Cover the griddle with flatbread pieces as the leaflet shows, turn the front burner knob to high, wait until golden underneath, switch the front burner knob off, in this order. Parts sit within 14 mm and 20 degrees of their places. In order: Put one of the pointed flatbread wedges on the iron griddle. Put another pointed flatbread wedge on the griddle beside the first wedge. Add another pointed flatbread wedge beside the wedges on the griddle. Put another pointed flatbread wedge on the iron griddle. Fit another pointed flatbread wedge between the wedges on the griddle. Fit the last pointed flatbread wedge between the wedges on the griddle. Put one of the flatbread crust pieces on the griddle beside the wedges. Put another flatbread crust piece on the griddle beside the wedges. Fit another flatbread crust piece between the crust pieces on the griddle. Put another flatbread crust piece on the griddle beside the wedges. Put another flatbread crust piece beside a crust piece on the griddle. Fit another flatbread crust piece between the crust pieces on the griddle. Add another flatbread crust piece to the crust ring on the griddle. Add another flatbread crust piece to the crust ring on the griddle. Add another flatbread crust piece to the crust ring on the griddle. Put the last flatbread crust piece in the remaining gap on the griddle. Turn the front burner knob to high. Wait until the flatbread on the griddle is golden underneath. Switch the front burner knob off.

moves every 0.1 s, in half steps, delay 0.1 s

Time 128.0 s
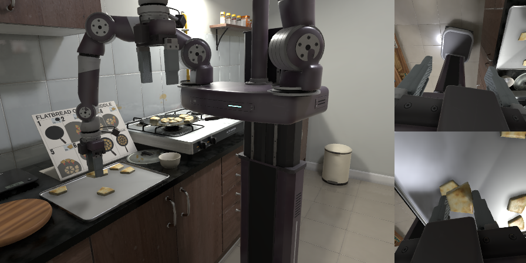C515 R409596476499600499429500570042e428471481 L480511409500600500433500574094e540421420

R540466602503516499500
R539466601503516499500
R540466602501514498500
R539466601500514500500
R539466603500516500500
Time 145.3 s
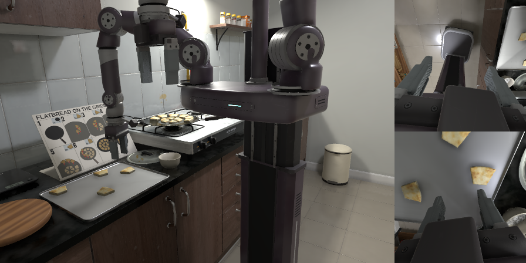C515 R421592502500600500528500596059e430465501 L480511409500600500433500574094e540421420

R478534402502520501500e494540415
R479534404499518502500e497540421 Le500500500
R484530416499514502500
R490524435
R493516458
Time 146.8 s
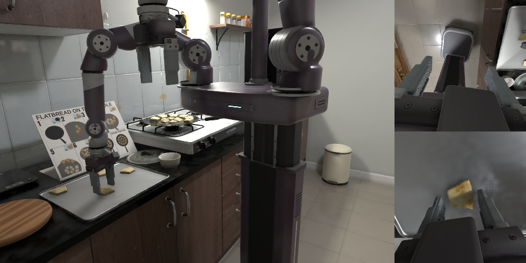C515 R415611471500600500543500590059e428484475 L480511409500600500433500574094e540421420

R503510499
R503504499
hold
R502498501
R502498501500500500481
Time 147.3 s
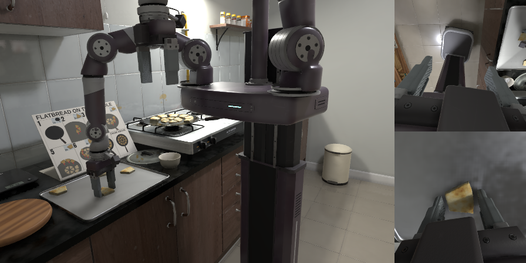C515 R415614472500600500543500590059e428487475 L480511409500600500433500574094e540421420

hold
hold
R503498499500500500493
hold
hold
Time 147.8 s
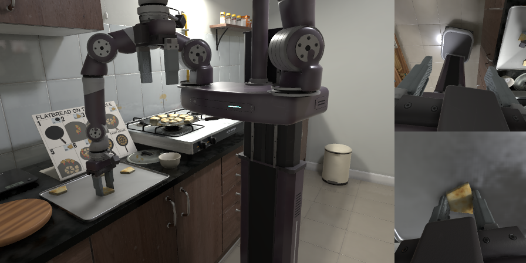C515 R415614472500600500543500590042e428487475 L480511409500600500433500574094e540421420

R504472502
R506446506499504502507
R514434524500518500500
R526434544500532500500
R534438559500538500500
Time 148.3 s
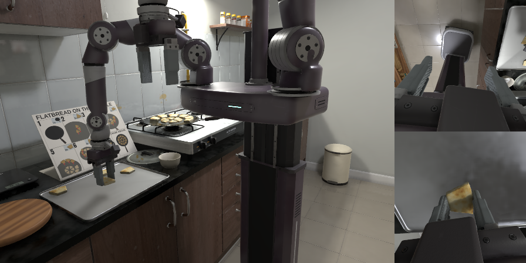C515 R417603475499600500552500586042e429478477 L480511409500600500433500574094e540421420

R538446568501538498500e527448556 Le498498499
R540450572501538498500e540454560 Le498496499
R540452572501540498500e547456560 Le498496499
R540452572501540498500e547456560
R540450572501538498500
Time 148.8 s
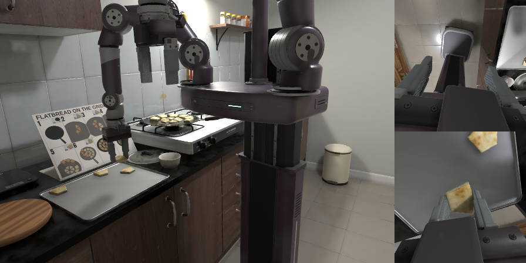C515 R426589494499600500579501562042e437463492 L480511409500600500433500574094e539420420

R542450573501538498500
R542452573501540498500
R541454575500540500500
R543456576500538500500
R544464578501538498500
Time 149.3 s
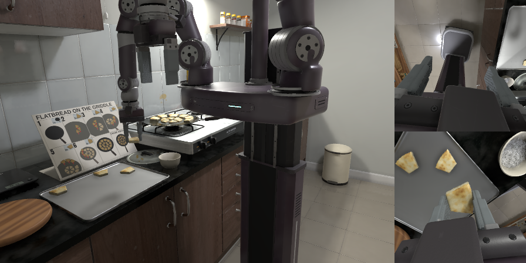C515 R436576513499600500595501530042e449451508 L480511409500600500433500574094e539421420

R545470581501540498500
R545478581501540498500
R545486581501538498500
R547492585501538498500
R547496585503538499500
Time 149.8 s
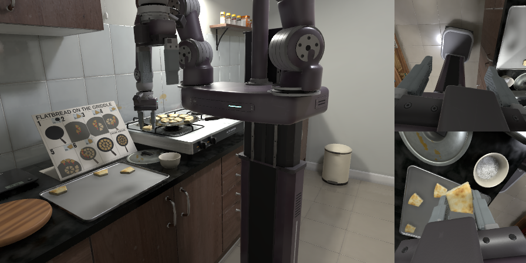C515 R447571535499600499600501494042e461445523 L480511409500600500433500574094e539421420

R548498583503540499500
R548498583503540499500
R547498585501538498500
R545498584502538496500
R546498582500540496500
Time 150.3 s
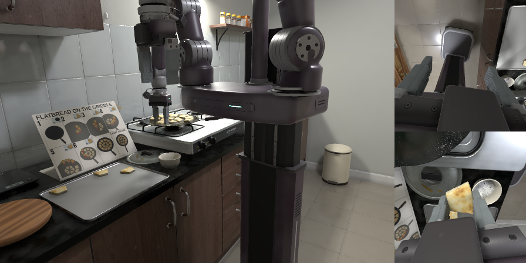C515 R459571558499600499591500459042e472447537 L480511409500600500433500574094e539421419

R547498580498538495500
R546498579495536493500
R545496577493538492500
R546498575494538490500
R544498574495534488500
